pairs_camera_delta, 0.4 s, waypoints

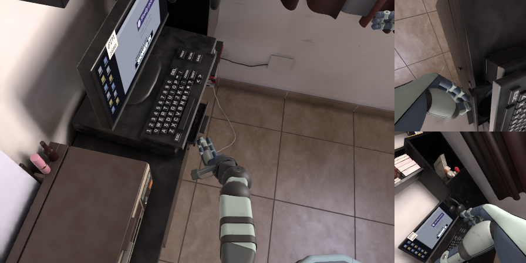R 368 -189 646, -99 17 -2, -14 -77 63, 81, tips 13 -10 103, 18 89 104, 3 90 105, -11 90 102. L 11 28 957, -38 -80 46, 2 -51 -86, 3, tips 13 -32 105, 17 -47 105, 3 -47 105, -10 -48 102. Camera 880, 4 -48 -88

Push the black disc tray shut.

R: position x=+0 y=+0 z=+0 rotation rx=+0.1 ry=+0.0 rz=+0.0 | L: position x=-32 y=-9 z=+4 rotation rx=-0.1 ry=-0.1 rz=+0.0 grip=+1 thumb thumb_x=+0 thumb_y=+0 thumb_z=+0 index index_x=+1 index_y=-1 index_z=+1 middle middle_x=+0 middle_y=+0 middle_z=+0 ring ring_x=+0 ring_y=-1 ring_z=+0
